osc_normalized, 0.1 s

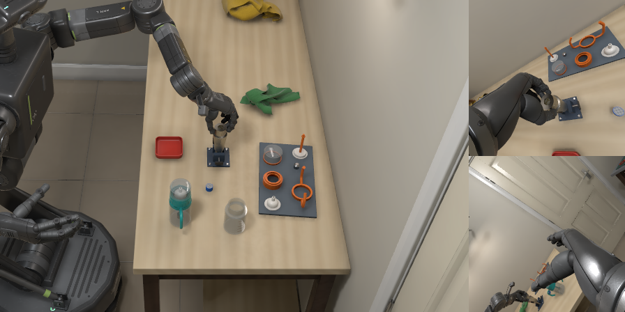R 294 -434 1181, 64 77 7, 77 -64 -3, 96, tips 15 -12 123, 21 106 124, 4 106 125, -13 107 122, -28 104 102. L 598 82 979, -1 1 -100, -90 -43 0, 33, tips 16 -22 125, 22 -71 126, 4 -70 125, -13 -65 121, -28 -67 110. Base. Camera 719 -1328 2356, -3 69 -73, 99 12 7

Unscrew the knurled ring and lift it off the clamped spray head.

[0.000, 0.000, 0.000, 0.000, 0.000, 0.000, -1.00, 0.000, 0.000, 0.000, 0.000, 0.000, 0.000, 0.000, 0.000, 0.000, 0.000, 0.000, 0.000, 0.000, 0.000, 0.000, -0.003, -0.002, 0.004, 0.000, -0.002, -0.320, 0.14, -0.002, 0.006, 0.000, 0.000, 0.000, 0.000, 0.000, 0.000, 0.000, 0.000, -0.025, 0.000, 0.000, -0.028, 0.000, 0.000, 0.000, 0.000]
